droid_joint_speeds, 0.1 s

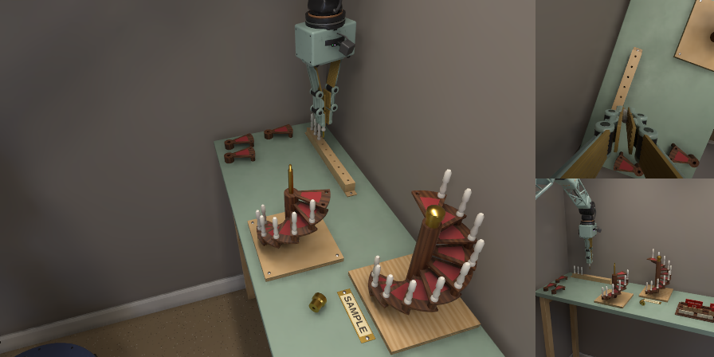R joints -10 63 58 0 57 90, 1044 185 155, 2 0 -100, -98 -19 -2, 8. Torso joints 270. Base. Camera 696 -617 652, 17 76 -63, 96 -27 -7

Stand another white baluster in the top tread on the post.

[0.23, -0.33, 0.58, 0.02, -0.28, -1.37, 1.00, 0.000, 0.000, 0.000, 0.00]
